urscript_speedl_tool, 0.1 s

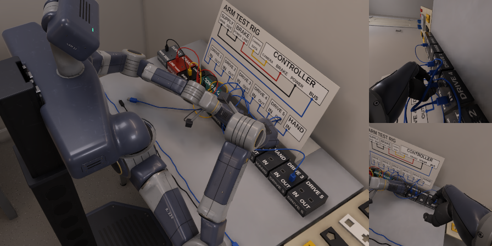R 181 804 658, -18 94 29, 84 0 54, 15, tips 15 26 125, 15 68 125, 6 43 74, -10 41 66, -22 39 60. L 222 1040 917, 65 67 36, -54 9 84, 3, tips 15 -34 124, 17 -59 126, 7 -45 62, -10 -43 56, -22 -42 51. Base. Camera 1117, 0 74 67, 100 0 0

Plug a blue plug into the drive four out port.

speedl(in_tool([0.000, 0.000, 0.000, 0.00, 0.00, 0.00]), a=5) # right
rq_move(216) # right
set_thumb([0.000, 0.000, 0.000]) # right
set_index([0.000, 0.000, 0.000]) # right
set_middle([0.000, 0.000, 0.000]) # right
set_ring([0.000, 0.000, 0.000]) # right
set_little([0.000, 0.000, 0.000]) # right
speedl(in_tool([0.018, 0.007, 0.015, 0.00, 0.00, 0.00]), a=5) # left
rq_move(255) # left
set_thumb([0.000, 0.000, 0.000]) # left
set_index([0.000, 0.000, 0.000]) # left
set_middle([0.000, 0.000, 0.000]) # left
set_ring([0.000, 0.000, 0.000]) # left
set_little([0.000, 0.000, 0.000]) # left
set_base([0.000, 0.000, 0.00])
